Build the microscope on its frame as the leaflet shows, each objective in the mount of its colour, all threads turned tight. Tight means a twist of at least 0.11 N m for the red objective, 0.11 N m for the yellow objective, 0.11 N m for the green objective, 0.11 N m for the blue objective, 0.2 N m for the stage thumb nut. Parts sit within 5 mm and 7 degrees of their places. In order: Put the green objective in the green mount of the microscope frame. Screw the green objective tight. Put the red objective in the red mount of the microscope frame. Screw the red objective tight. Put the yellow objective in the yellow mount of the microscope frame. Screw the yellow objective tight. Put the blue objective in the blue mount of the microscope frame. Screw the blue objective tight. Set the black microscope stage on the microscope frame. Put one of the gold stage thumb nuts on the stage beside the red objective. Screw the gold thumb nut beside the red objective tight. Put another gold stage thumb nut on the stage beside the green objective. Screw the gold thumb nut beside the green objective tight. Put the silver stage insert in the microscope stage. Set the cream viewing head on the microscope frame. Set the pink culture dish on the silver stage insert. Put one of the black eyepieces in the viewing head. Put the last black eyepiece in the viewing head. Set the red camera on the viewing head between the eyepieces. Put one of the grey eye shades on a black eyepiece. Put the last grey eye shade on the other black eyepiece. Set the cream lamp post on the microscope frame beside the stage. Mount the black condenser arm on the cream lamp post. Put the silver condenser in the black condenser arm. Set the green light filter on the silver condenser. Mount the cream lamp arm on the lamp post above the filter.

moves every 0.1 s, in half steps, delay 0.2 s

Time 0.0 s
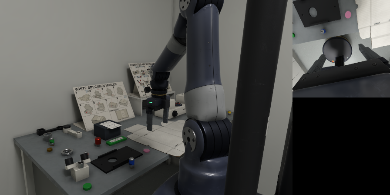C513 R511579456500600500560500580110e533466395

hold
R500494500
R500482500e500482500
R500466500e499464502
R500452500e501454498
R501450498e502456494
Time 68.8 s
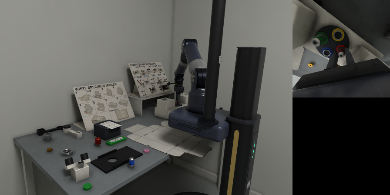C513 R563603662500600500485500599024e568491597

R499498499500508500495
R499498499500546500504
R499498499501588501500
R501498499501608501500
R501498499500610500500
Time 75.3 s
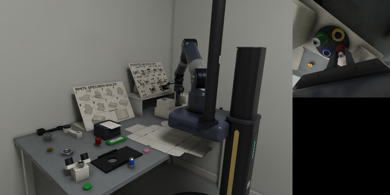C513 R563603662500600500484500599024e568491597

R501498499500500500495
R501498499500508500500
R501498499500546500504
R501498499501588499500
R501498499501606499500
R501498499500610500500
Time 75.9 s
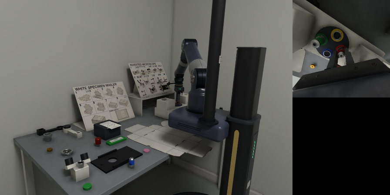C513 R563603662500600500508500600024e568491597

R501498499501612501500
R500498497501612499500
R500498497501612499500
R500498497500612500500
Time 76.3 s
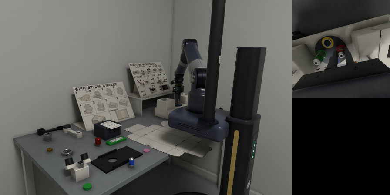C513 R563603663500600500578500562024e568491597

R500498497500612500500
R500498497501610499500
R500498497501612499500
R500498497500612500500
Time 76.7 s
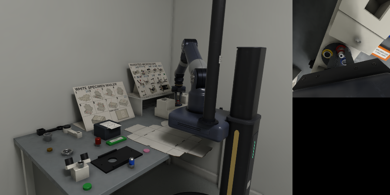C513 R563603663500600500599500484024e568491597

R500498497500612500500
R500498497500610500500
R499498499500612500500
R499498499500612500500
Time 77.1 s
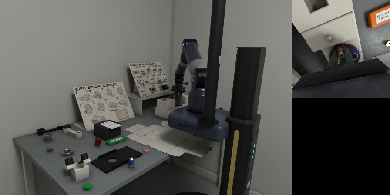C513 R564603662500600500554500416024e568491597

R499498499500612500500
R499498499500610500500
R499498499501610499500
R499498499501610499500
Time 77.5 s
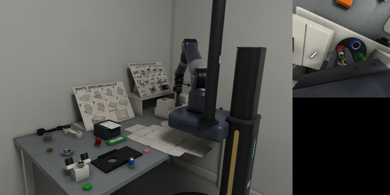C513 R564603662500600499474499403024e568491597

R499498499501612501500
R499498499501604501500
R500498500500564500500
R500498500500524500500
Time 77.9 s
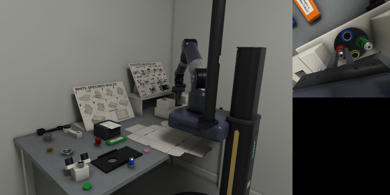C513 R563603662500600500412500453024e569491597

hold
hold
R500498500503498500510
R500498500503498500508
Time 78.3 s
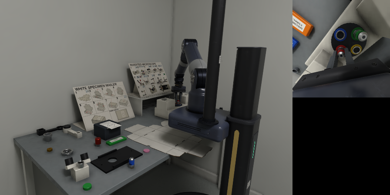C513 R563603662500600499404500471024e568491597

R499498499500500500500
R500500497
R500500497500492500500
R501498499500456500500
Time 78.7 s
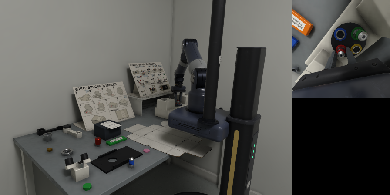C513 R563603662500600500404500471032e568491597

R501498499500418500500
R500500497500398500500
R500498497500394500500
R501498499500396500500
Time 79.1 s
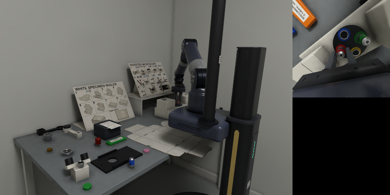C513 R563603662500600500424500435032e568491597

R501498499500394500500
R500498497500394500500
R499498499500396500500
R499498499500394500500
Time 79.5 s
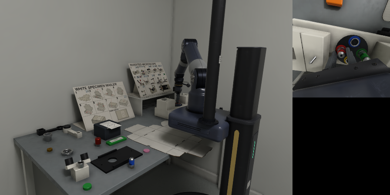C513 R563603662500600500493500400032e568490597

R501500499500394500500
R501498499500396500500
R500498497499396499500
R500498497499396499500
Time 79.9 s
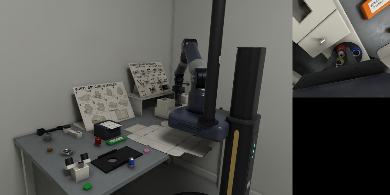C513 R563603662500600500566500425032e568490597

R501500499500396500500
R501498499499394501500
R500498497500396500500
R499498499500394500500
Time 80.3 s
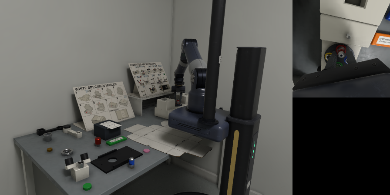C513 R564603662500600500600500493032e568491597

R499498499500394500500
R500498500500394500500
R501498499500394500500
R501498499500394500500
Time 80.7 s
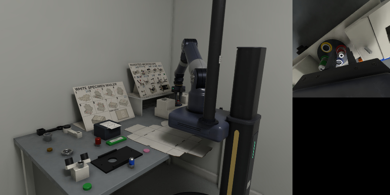C513 R563603662500600500575500566032e568490597

R500500497500394500500
R500500497500394500500
R500498497500402500500
R501498499500438500500
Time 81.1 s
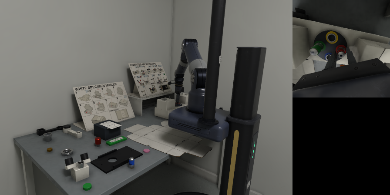C513 R563603662500600500505500600032e568491597

hold
hold
R499498499500500500468
hold
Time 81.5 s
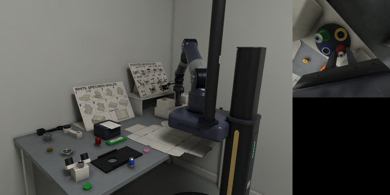C513 R563603662500600500469500595032e569491597

hold
hold
hold
hold
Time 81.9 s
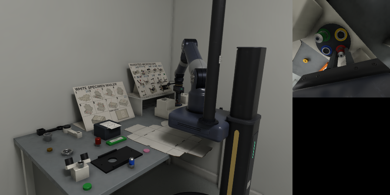C513 R563603662500600500469500595024e568491597

R501498499501544499500
R501498499501586499500
R501498499500602500500
R501498499500606500500
R501498499501606499500
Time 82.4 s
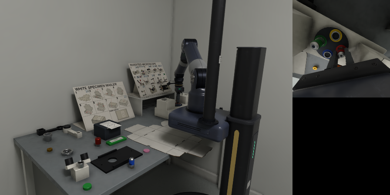C513 R563603662500600500518500598024e568491597

R500498497501602499500
R500498497500604500500
R500498497500606500500
R500498497501604499500
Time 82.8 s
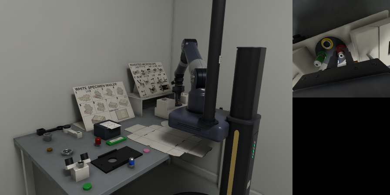C513 R563603662500600500583500556024e568491597

R500498497501604499500
R500498497501604499500
R500498497501602499500
R500498497500604500500
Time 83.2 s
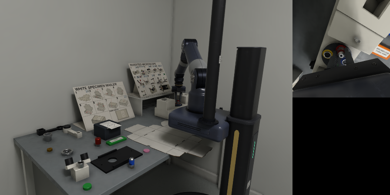C513 R563603662500600500598500482024e568491597

R500498497500604500500
R500498497500606500500
R499498499500604500500
R499498499500606500500
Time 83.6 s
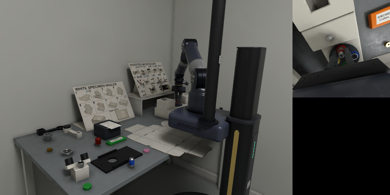C513 R564603662500600500558500418024e568491597

R499498499500604500500
R499498499500604500500
R499498499500604500500
R499498499500604500500
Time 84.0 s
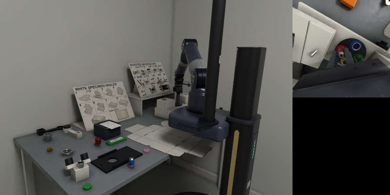C513 R564603662500600500483500401024e569491597

R499498499500602500500
R499498499500584500500
R500498497500562500500
R499498499501542501500
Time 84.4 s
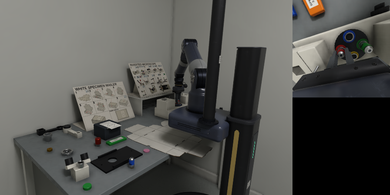C513 R564603662500600499424500435024e568491597

R499498499500526500500
R500498497500514500500
hold
R500498497
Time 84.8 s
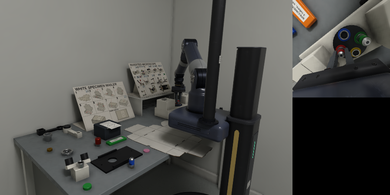C513 R563603662500600500412500452024e568491597

hold
R500498497500502500510
R500498497500502500508
hold
hold
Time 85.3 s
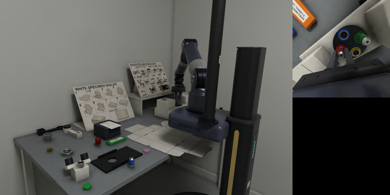C513 R563603662500600500412500452032e568491597

hold
hold
R500476500
R503454497
R515448484500492500500
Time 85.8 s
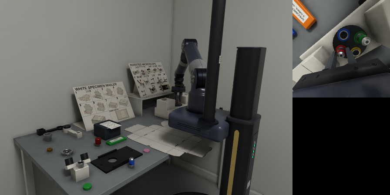C513 R563603662500600499412500453032e568490596

R530454467500482500504
R554462453500472500500
R573470441500466500503
R587480442500466500500
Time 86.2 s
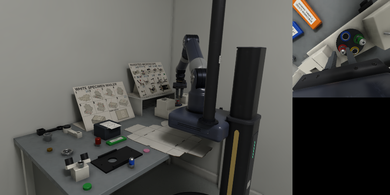C513 R568592658500600500417500445036e572480590

R594484446500464500500
R598490453500464500500
R602494461499462499503
R605496469499464499500
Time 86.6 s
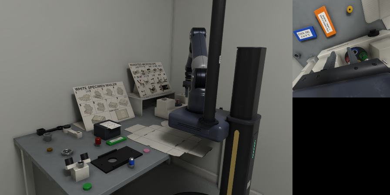C513 R587588646500600500434500425038e583472583

R607500475499464499500
R607502483500464500500
R608506491500462500500
R606510498500462500500
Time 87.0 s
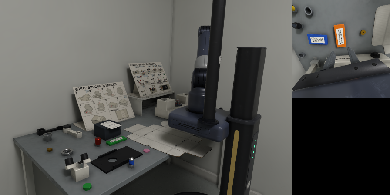C513 R610588641500600500457500410041e594472580

R606512503499464499500
R606514509499464499500
R604518513500464500500
R602524520501464499500
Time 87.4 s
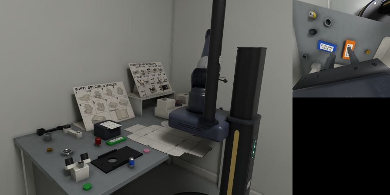C513 R634590641500600499483499401041e607480582

R599528526501464499500
R595536530500464500500
R588544531500464500500
R565550527501470499500
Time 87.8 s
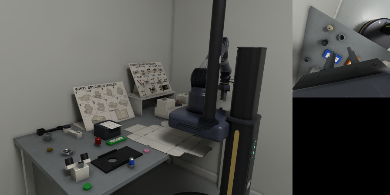C513 R656596646499600500511500401041e619496586

R546552520500478497500
R522536512500488497500
R507518505
R501506501
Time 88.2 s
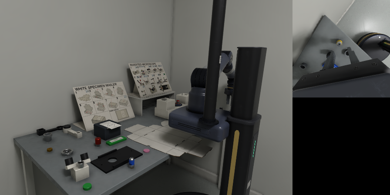C513 R669607651500600499530499405041e625513589

hold
hold
hold
hold
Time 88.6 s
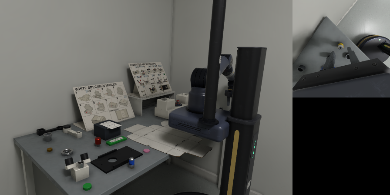C513 R670609652500600500531499405041e625514589

hold
R496498498
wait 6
R500522503
R501544504
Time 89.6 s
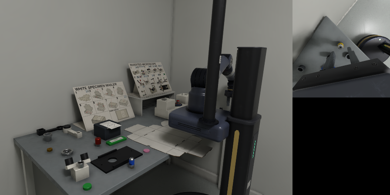C513 R669609652500600500531499405041e625514589

R500556503
R500548500
R499540499
R499528499
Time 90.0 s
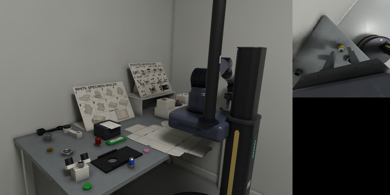C513 R670618653500600499531499405041e626523590

R499514499
R499504499
hold
R499498499500500500495
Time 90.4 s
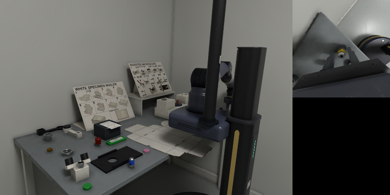C513 R670623652500600500531499405041e626526591

hold
R499498499500500500495
hold
R500498500500500500495
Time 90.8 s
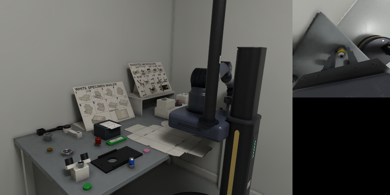C513 R670623652500600499531499405032e626526591

hold
R499500499500500500495
hold
R499498499500500500495
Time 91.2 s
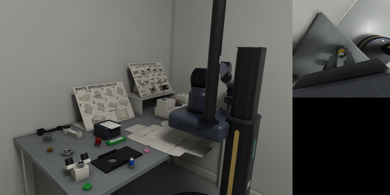C513 R670623653500600499531499405025e626527591

hold
R499498499500500500495
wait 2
R496472498501496499500
R492442497501488499500
R475420488500478500500
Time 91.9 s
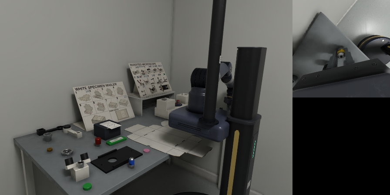C513 R670622652500600500532500405024e626524590

R453416478499470501500
R433420472500466500500
R421432470500466500500
R414442471499466501500
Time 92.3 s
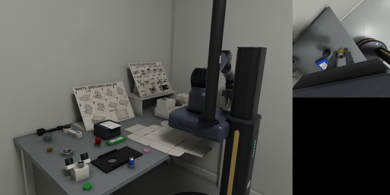C513 R661605649501600500550500414024e621502588

R408450473499464501500
R402456476499464501500
R400462480499466501500
R399466484500466500500
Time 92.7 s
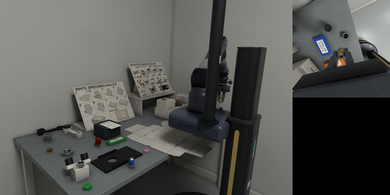C513 R641594643500600500571500430024e609483583

R396470487500466500500
R396472493499466501500
R395476498499466501500
R394480502500464500500
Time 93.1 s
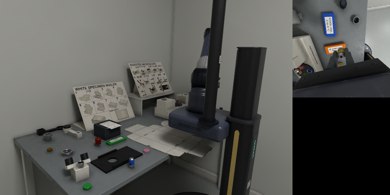C513 R619587640501600500587499451024e597473580

R392482507500464500500
R395484512500466503500
R397488518500466503500
R397492524500466500500
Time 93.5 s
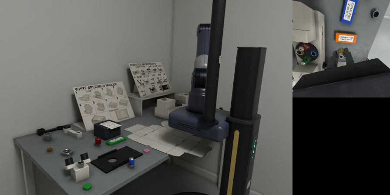C513 R596583642500600500597500475024e585469579

R395494531500466500500
R399498538500464500500
R402502541501464501500
R406508548501466501500
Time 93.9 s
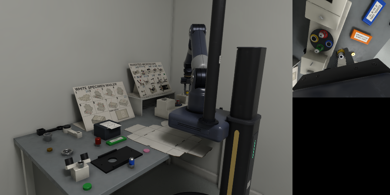C513 R573582648501600500600499501024e574471582

R411514551500468500500
R427522548500472500500
R446526542501478501500
R471520524501488501500
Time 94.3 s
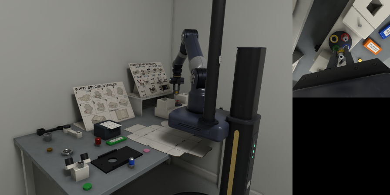C513 R554586659501600500597499525024e564479589

R488514508
R500506500
hold
hold
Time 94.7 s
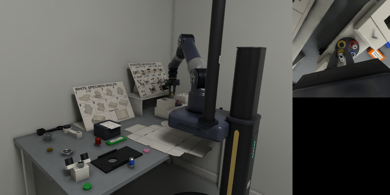C513 R550589662500600500595500531024e562484592

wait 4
R503496497
hold
R501498499
hold
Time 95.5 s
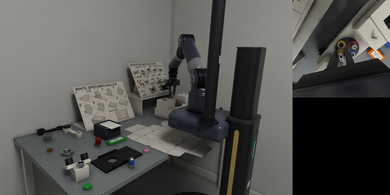C513 R551589662500600500595500530024e562484592

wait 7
R500522497
R500544497
R501550499
R501542499
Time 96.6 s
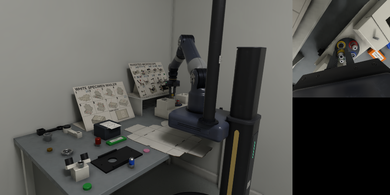C513 R551594662500600500595500530024e562486593

R500528497
R499516499
R500512497
R501512499
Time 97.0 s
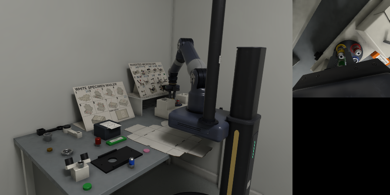C513 R551601662500600500595500530024e561490596

hold
hold
R500504497500542500500
R500504497500586500500
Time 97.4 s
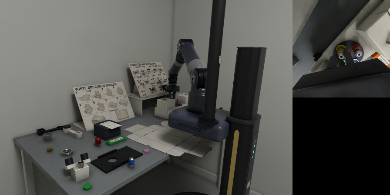C513 R551602662500600500595500530024e561491596

R500504497500602500500
R500504497501604501500
R500504497501604501500
R500504497500604500500
